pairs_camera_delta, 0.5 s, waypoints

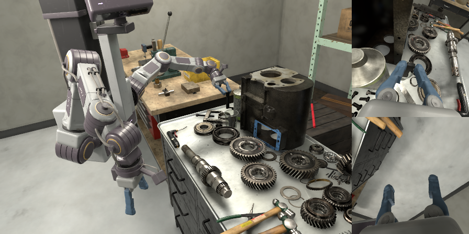R -98 203 684, 10 87 48, -27 49 -83, 72. L 261 -133 1394, 42 78 -45, -89 29 -34, 16. Base. Camera 1638, -10 -87 -48

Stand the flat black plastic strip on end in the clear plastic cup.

R: position x=+0 y=+0 z=+0 | L: position x=+8 y=+39 z=+15 rotation rx=-1.6 ry=+0.4 rz=-0.7 grip=-4 | base forward=+0 left=+0 turn_left=+0.0
